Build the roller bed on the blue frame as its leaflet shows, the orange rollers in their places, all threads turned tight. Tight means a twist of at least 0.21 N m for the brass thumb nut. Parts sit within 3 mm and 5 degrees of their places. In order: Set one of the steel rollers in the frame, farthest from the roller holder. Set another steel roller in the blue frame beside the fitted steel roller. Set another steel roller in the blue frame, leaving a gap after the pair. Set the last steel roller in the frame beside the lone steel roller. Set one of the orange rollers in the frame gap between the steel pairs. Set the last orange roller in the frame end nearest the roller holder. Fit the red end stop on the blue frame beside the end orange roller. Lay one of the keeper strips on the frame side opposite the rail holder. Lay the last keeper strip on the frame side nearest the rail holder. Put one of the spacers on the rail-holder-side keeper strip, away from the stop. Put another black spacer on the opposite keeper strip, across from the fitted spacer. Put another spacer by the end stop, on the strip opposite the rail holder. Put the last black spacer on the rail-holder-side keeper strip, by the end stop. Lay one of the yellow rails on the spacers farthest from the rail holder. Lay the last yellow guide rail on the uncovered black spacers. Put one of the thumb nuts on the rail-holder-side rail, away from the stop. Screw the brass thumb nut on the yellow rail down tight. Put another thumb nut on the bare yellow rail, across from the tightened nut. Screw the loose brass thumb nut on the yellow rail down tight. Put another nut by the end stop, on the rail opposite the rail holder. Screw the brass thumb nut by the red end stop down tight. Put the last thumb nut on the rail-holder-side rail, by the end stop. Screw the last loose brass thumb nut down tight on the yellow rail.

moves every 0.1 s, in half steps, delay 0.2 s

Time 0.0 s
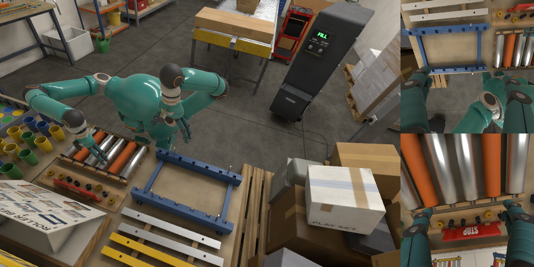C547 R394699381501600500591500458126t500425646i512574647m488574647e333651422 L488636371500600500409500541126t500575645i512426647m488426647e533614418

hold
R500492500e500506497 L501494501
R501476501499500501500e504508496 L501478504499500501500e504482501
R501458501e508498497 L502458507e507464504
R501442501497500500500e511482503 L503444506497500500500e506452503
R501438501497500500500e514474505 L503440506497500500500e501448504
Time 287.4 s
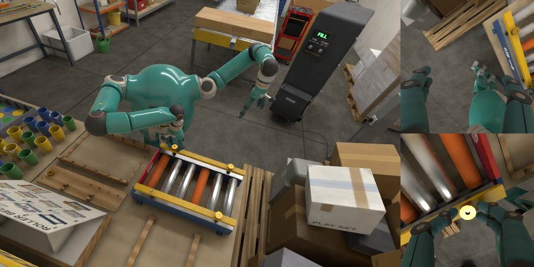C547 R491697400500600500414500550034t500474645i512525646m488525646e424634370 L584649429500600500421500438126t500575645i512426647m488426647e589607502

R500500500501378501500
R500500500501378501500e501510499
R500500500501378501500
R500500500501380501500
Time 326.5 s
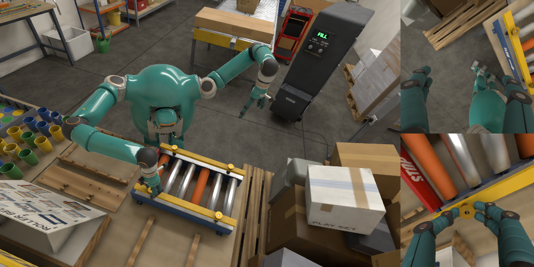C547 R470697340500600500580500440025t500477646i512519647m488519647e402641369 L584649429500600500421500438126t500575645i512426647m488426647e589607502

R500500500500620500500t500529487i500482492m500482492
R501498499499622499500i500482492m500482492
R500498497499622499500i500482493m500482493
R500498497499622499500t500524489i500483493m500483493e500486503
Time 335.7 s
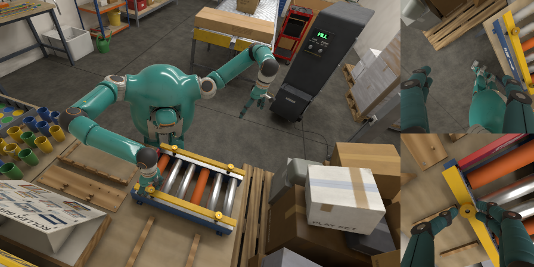C547 R470697340500600500547500588034t500473645i512525646m488524646e403632370 L584650429500600500421500438126t500575645i512426647m488426647e589607502

R500502500501380501500
R501500501500380500500
R500500500500378500500
R500500500500378500500
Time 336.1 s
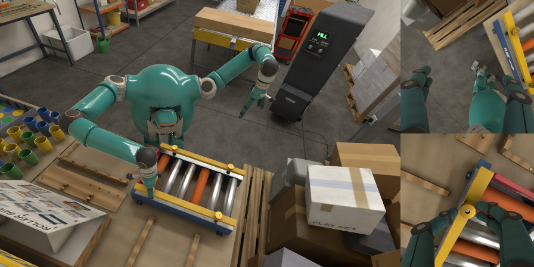C547 R470697340500600501461500592034t500474646i512525647m488525646e402635369 L584649429500600500421500438126t500575645i512426647m488426647e588607502

R500500500500378500500e503504500
R500500500500380500500
R500500500500378500500
R500504500501378501500
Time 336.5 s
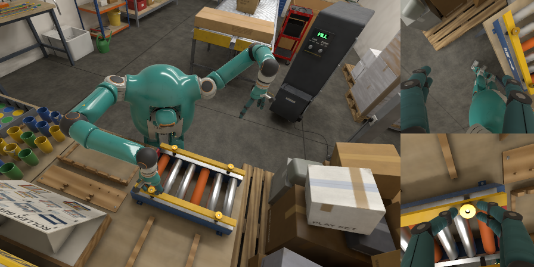C547 R470697340501600500404500527034t500474646i512525647m488525646e402636369 L584649429500600500421500438126t500575645i512426647m488426647e589607502

R500500500500378500500
R500500500500380500500
R500500500500378500500
R500500500500378500500
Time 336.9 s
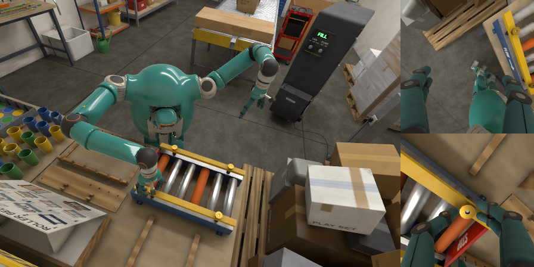C547 R470698340500600500418501442034t500474646i512525647m488525646e402639369 L584649429500600500421500438126t500575645i512426647m488426647e589607502

R500500500500378500500e500500500
R500500500500378500500
R500498500500378500500
R500500500501378501500t500505500i500495500m500496500
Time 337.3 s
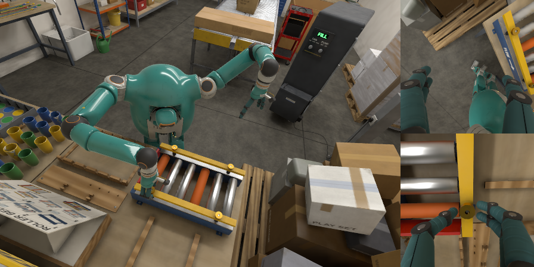C547 R470698340500600500493500400034t500474646i512525647m488525646e402639369 L584649429500600500421500438126t500575645i512426647m488426647e589607502

R500500500501378501500
R500502500500388500500t500506500i500494500m500496500
R500500500500430500500t500501500i500494500m500496501
R501500499500474500500i500496500m500496501
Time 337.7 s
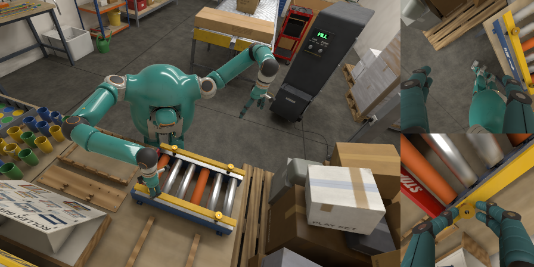C547 R470698340500600501574500432027t500477646i512521647m488522646e402641369 L584649429500600500421500438126t500575645i512426647m488426647e589607502

R501500499t500504499m500499500
Rt500511496i500494497m500495497
R500500500500508500500t500512496
R500500500500550500500m500496498
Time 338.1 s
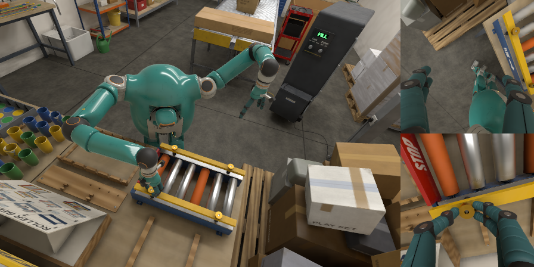C547 R470698340500600500586500449023t500478646i512518647m488518647e402642369 L584649429500600500421500438126t500575645i512426647m488426647e589607502

R501498499499594499500t500512496i500492498m500495499
R501498499499618499500t500516494i500489496m500492497e500488500
R501498499500622500500t500519492i500487495m500489496
R501498499500622500500t500520492i500486495m500488496
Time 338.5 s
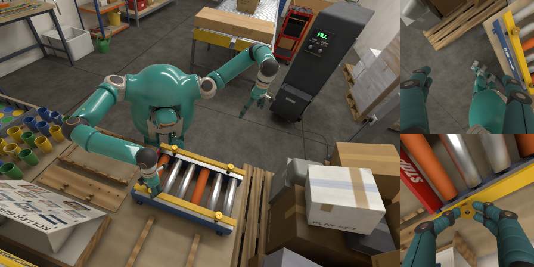C547 R470698340500600500555500416020t500480645i512517646m488517646e402641369 L584649429500600500421500438126t500575645i512426647m488426647e589607502

R501498499497620500500t500521491i500485494m500488496
R501498499497620500500
R500498497499622499500t500519492i500486495
R500498497499622499500m500489496
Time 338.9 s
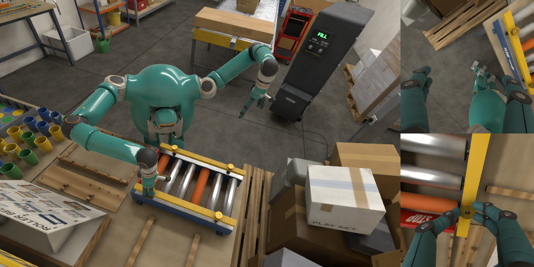C547 R470698340500600500470500405019t500481645i512516646m488517645e402639369 L584649429500600500421500438126t500575645i512426647m488426647e589607502

R499498499500622500500e501486501
R499498499500622500500t500518493i500487495
R499498499499622499500t500515494i500489496m500491497
R499498499499622499500
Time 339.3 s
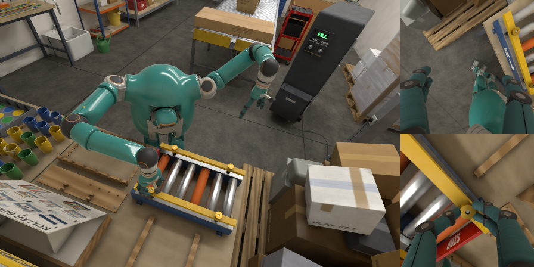C547 R471698340500600500407500464019t500481645i512517646m488517645e402637369 L584649429500600500421500438126t500575645i512426647m488426647e589607502

R500498500500622500500t500513495i500490497m500493498
R500498500500622500500t500515494i500489496m500491497
R500498500500622500500t500513495i500490496m500492497
R500498500499622499500e500484503
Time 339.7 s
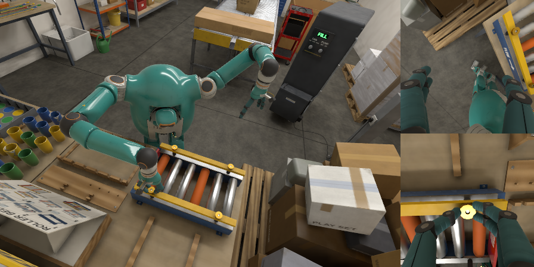C547 R470698340500600500414500550019t500481645i512517646m488517646e402636369 L584649429500600500421500438126t500575645i512426647m488426647e589607502

R500498500499622499500m500493497
R500498500500620500500
R500498500500620500500m500492497
R501498501500622500500
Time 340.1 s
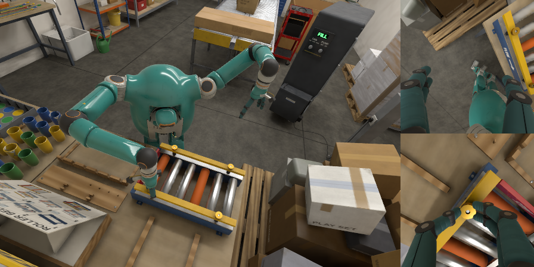C547 R470698340500600500485500599019t500481645i512517646m488517646e403634370 L584649429500600500421500438126t500575645i512426647m488426647e589607502

R501496501499622499500t500514494i500488496m500491497
R501496501499622499500t500515494
R503496500500622500500t500512496i500490497m500492498e504480504
R501496499500622500500t500504499i500497499m500497499
